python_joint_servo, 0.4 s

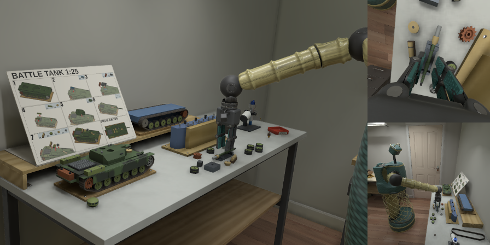R joints 127 59 34 99 -75 -65 -59, 725 -488 54, 0 0 -100, 100 -6 0, 27. Torso joints 625. Camera 119 772 512, 52 -81 -26, -83 -55 7
arm.servo_j([2.208, 1.031, 0.598, 1.722, -1.301, -1.139, -1.030])
arm.gripper.move(0.027)
torso.move(0.625)

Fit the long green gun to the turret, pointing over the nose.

arm.servo_j([2.189, 1.030, 0.591, 1.718, -1.307, -1.116, -1.041])
arm.gripper.move(0.020)
